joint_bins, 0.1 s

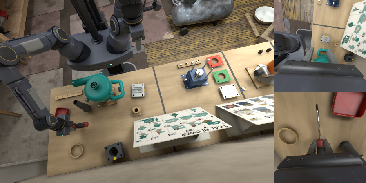R joints 1 50 -5 82 -16 48 -82, 538 -212 63, 0 6 -100, -100 2 0, 26. L joints 22 -8 31 96 -16 95 -79, 307 268 402, 0 0 -100, 100 5 0, 46. Torso joints 526. Base. Camera 714 243 888, -36 -3 -93, 19 98 -10

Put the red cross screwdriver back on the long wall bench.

128 130 127 129 126 124 130 0 128 127 127 128 129 128 127 106 128 128 128 128
